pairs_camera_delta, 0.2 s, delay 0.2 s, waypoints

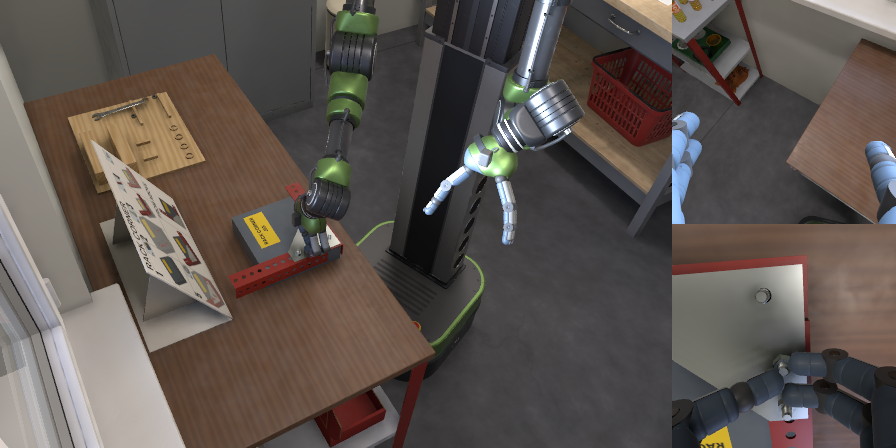R -61 57 1512, -4 68 73, 51 64 -57, 0, tips 0 -9 129, 12 12 131, -12 5 129. L 235 -5 1119, -30 94 17, -85 -34 40, 126, tips 0 75 145, 12 -74 147, -12 -74 147. Base. Camera 1229, 4 -67 -74

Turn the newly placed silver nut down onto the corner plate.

R: position x=-1 y=-3 z=+4 rotation rx=-0.5 ry=+24.9 rz=+27.4 grip=+2 thumb thumb_x=+0 thumb_y=-2 thumb_z=+0 index index_x=+0 index_y=+2 index_z=+0 middle middle_x=+0 middle_y=+2 middle_z=+0 | L: position x=+0 y=+0 z=+0 | base forward=+0 left=+0 turn_left=+0.1
